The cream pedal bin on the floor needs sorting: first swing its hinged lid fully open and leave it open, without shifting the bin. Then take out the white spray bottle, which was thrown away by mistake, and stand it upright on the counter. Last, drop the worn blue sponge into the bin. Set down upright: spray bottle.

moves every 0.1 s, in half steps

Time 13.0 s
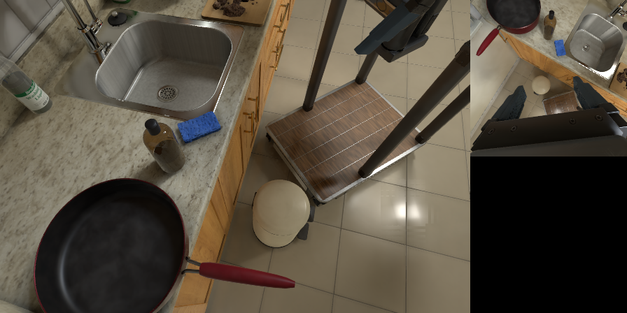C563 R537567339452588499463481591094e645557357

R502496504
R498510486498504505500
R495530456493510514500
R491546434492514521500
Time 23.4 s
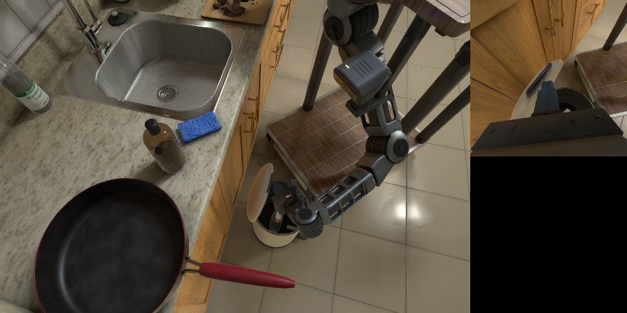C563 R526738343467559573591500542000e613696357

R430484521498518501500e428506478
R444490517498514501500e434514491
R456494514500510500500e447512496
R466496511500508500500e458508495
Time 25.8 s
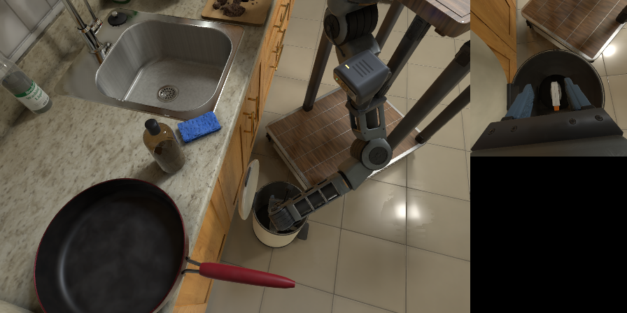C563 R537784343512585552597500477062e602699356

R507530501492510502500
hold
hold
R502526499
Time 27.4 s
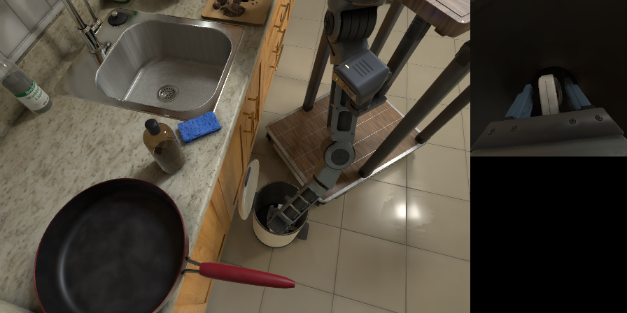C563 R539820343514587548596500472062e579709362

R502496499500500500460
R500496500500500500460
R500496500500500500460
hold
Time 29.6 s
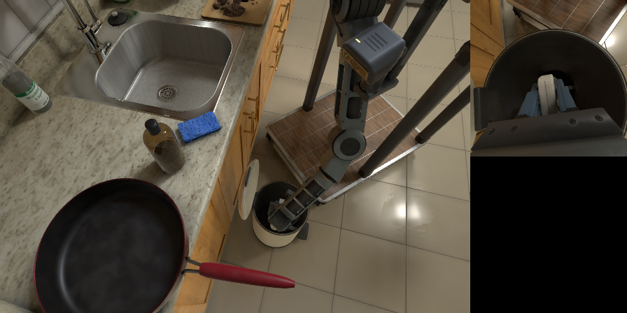C563 R539800343514586548596500472032e581692362

R499454498e502460499
R500456500e500460500
R500454500e502458499
R500454500e500458500
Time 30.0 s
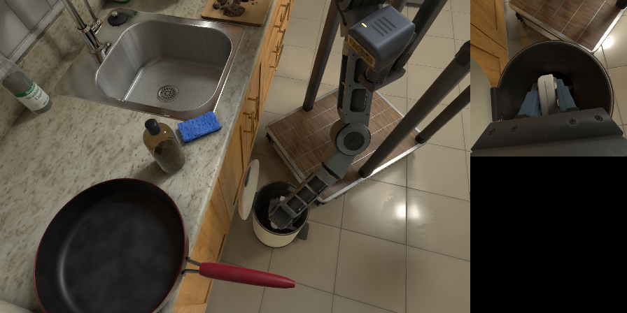C563 R539791343514586548596500472032e581683362

R499452498e502458499
R500454500e502460499
R500456500e502460499
R500456500e502460499
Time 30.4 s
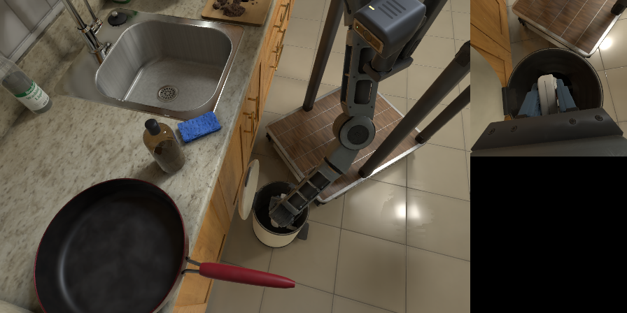C563 R539782343514586548596500472032e581674362

R500454500e502460499
R500454500e502460499
R500454500e502460499
R500454500e502460499
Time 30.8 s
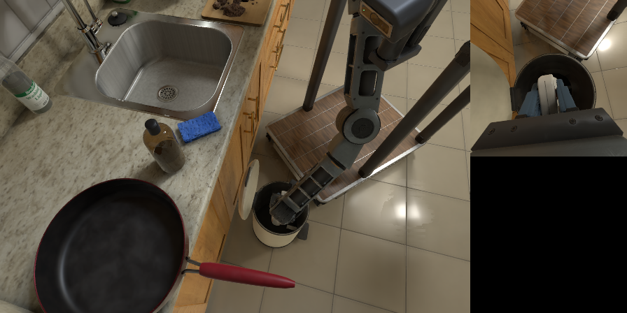C563 R539774343514586548596500472032e582666362

R500454500e500460500
R500456500e497458499
R500456500e497458499
R500452500e504458498
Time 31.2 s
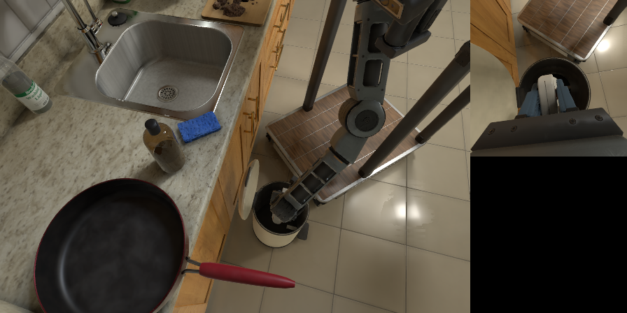C563 R539766343514586548596500472032e581657362

R500452500e504460498
R500454500e500460500
R500454500e500458500
R500452500e502458499
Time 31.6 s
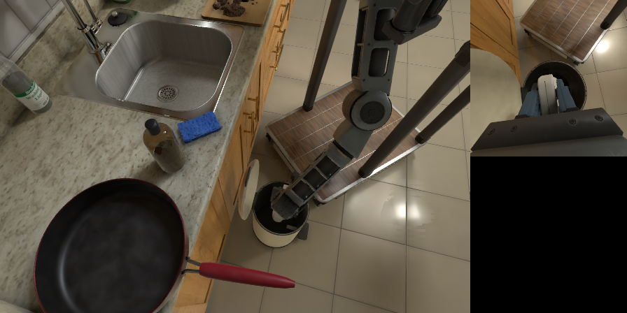C563 R539756343514586548596500472032e581648362

R500452500e504458498
R500456500e499460498
R500458500e497460499
R500454500e502460499
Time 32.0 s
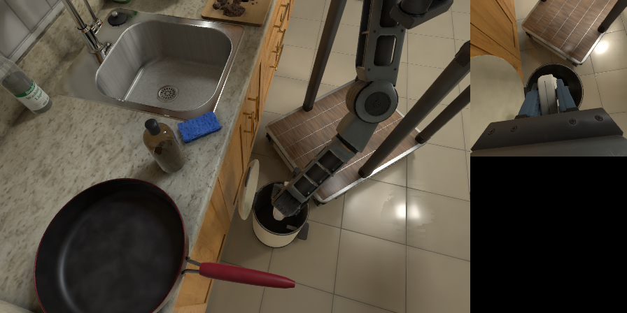C563 R539749343514586548596500472032e581640362

R500452500e504460498
R500454500e502460499
R500454500e502460499
R500456500e500460500
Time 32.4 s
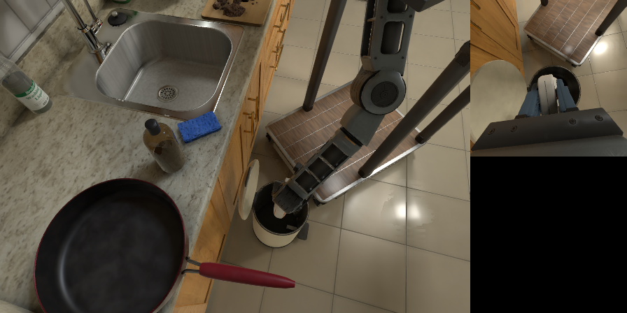C563 R539740343514586548596500472032e581631362

R500456500e500460500
R500458500e497460499
R500462500e492462502
R500470500e490468502
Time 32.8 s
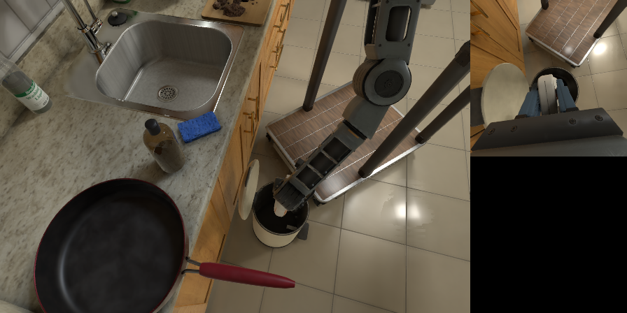C563 R539732342514586548596500472032e580623362

R501478502e492480502
Re498492501
R500490500
hold
hold
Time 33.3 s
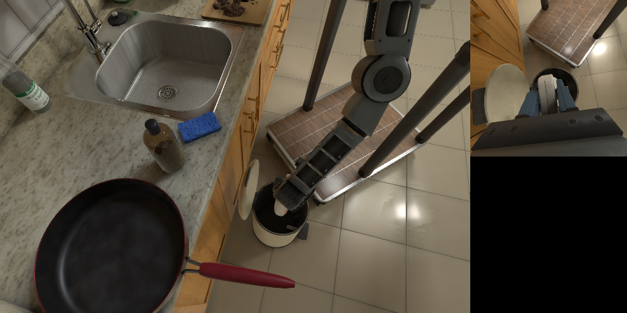C563 R539731342514586548596500472032e579621362

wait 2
R497490499
R494488496
R489484490498496501500
R484480485498494501500e490500498
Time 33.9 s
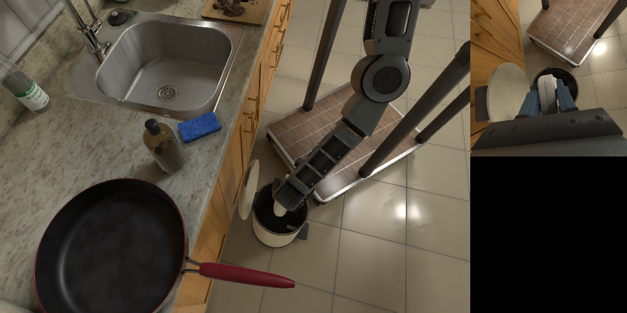C563 R538730342514586548596500472032e578620362

R479476479500492500500e480500500
R476474476500490500500e476498496
R473470471498488501500e479496492
R472466467498486501500e477494493
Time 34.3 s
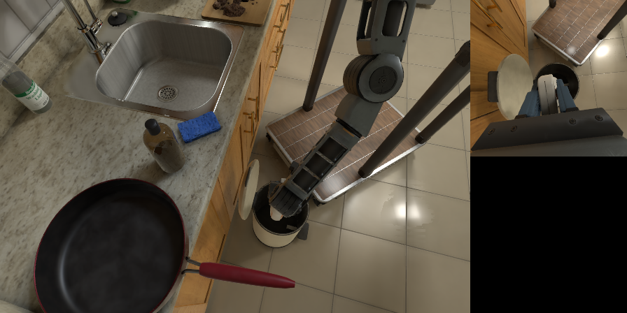C563 R532726336510587549598500480032e574619361

R472464462500482500500e472490491
R473460460500480500500e473490488
R475458456500478500500e475488489
R479456455498476501500e481488487
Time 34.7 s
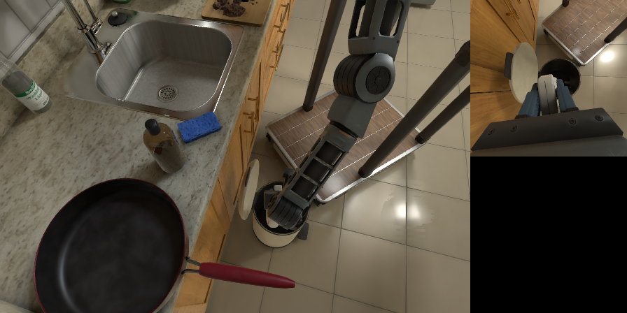C563 R526719327503587550600500495032e567617359

R485456454498474501500e487488486
R492456453500474500500e490486487
R497458455500472500500e497492488
R504460456500470500500e506496493
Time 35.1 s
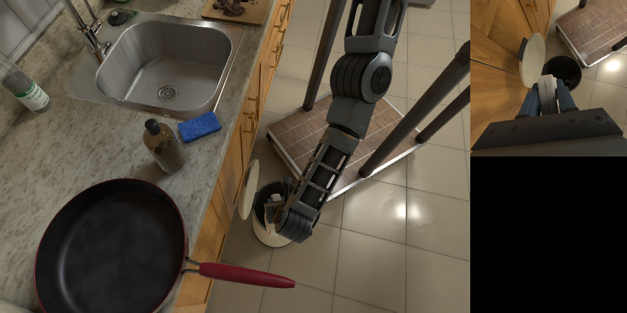C563 R524711317492587550599500515032e565614357

R510464460498470501500e514502498
R515468466498470501500e519508502
R522472470500472500500e519512507
R522476477500474500500e518516510
